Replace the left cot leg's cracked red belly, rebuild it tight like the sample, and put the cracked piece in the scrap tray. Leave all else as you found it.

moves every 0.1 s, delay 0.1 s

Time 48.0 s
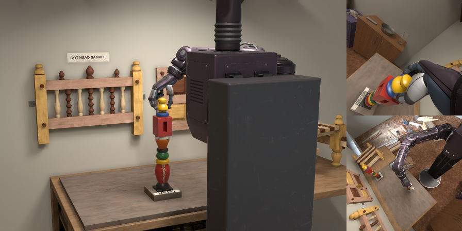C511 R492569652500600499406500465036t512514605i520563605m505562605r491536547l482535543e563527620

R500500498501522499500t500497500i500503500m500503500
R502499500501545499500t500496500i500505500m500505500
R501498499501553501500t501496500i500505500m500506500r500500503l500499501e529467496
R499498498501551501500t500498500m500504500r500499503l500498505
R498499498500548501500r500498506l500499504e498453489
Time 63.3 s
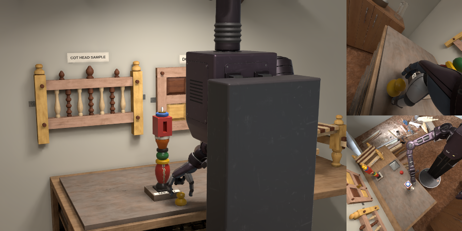C511 R509639629500600500401500514055t513505605i520574605m505573605r492534556l482533550e583553616

R506458512499502501500t500494500i499505500m500506500e510467506
R509457516496505503500t500492500i499507500m500508500e514469503
R512453518493509504500i500506500
R514451518491513506500
R515450518490515508500
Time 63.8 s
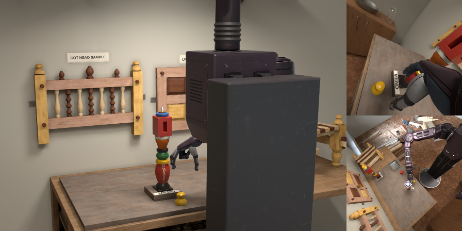C511 R514617637494600493403496526071t513497605i520581605m506581605r492534556l482533550e593539617

R515450517490515508500
R514450517490515508500
R513452517490516508500e522484491
R511454516490516508500
R506458515489516508500
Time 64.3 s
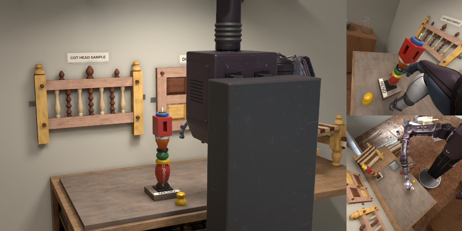C511 R521593646476595480415490551071t513497605i520581605m506581605r492534556l482533550e605532612

R501463513489516508500
R494471511489515508500
R488476510490515508500
R482481509490516508500
R479483508490516508500
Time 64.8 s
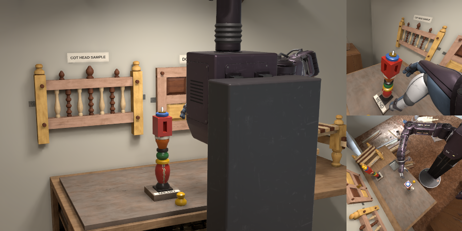C511 R517578652457586472433491574071t513497605i520581605m506581605r492534556l482533550e606528611

R478485506490516508500e488486505
R478485506490515508500e485484506
R478486506491515508500
R480488506491514507500
R485490504493511506500
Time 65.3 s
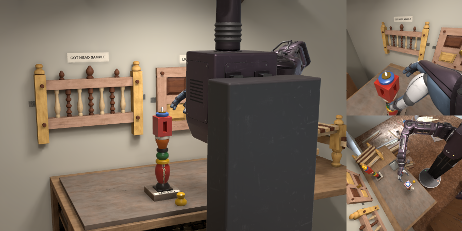C511 R506571656439574472455498589071t513497605i520581605m506581605r492534556l482533550e598520614

R489492502495508504500
Re496497501
hold
hold
hold
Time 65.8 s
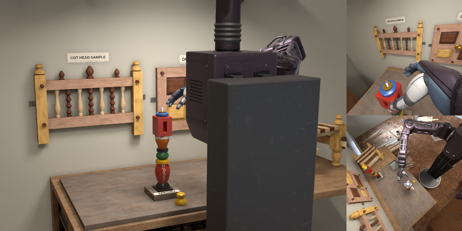C511 R503569657435571473462500592071t513497605i520581605m506581605r492534556l482533550e596518615

hold
R494505496
R488512494e491504504
R481519491e487510506
R477523490t500504500i500496500m500496500e487520507
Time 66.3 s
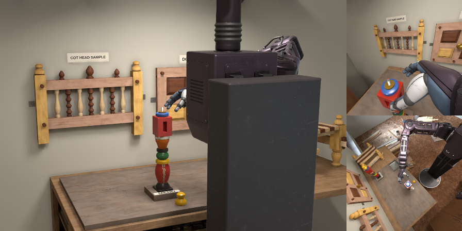C511 R500573655435571473462500592071t513497605i520581605m506581605r492534556l482533550e593519616

R479521490t500505501i500498500m500498500e489522506
R485515492500501500500t500503500i500497500m500497500e493519504
R492508495t500504500m500498500e496510502
Rt500500499m500499500
Rt500503500i500497500m500497500r500500499l500500499
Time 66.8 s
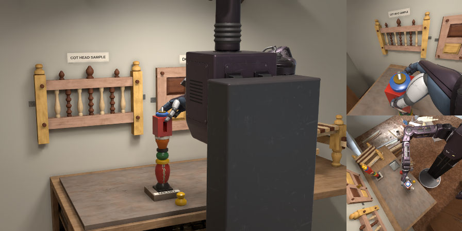C511 R493580653435571473462500593062t513503605i520577605m505577605r492534556l482533550e589527618

Rt500504500i500495500m500494500r499500500l501500500
Rt500511500i500488500m500488500l501500500
Rt500503500i500499500m500499500l501500500
Rt500508500i499499500m500499500r500500498l500500499
Rt501514499i499497500m500496499l500500498
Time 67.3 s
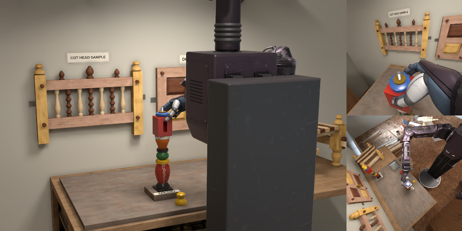C511 R493580653435571473462500593054t513507605i520573605m506573606r491534555l482533550e589527618

Rt501514499i499494500m500494499r500500497
Rt501515498i500491499m500491498l501500498
Rr500500498l501500498
Rr500500498
Rr500500498l500500498
hold
Ri499493500r500500498l500500498
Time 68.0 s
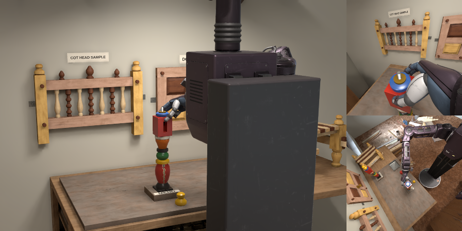C511 R493580653435571473462500593051t513508604i520571605m506572605r492533550l482533545e589527618

R499495498
R499489498
R499478498m499492499r500501498l500501499
R500467498
R500456498
R500450498e504470493
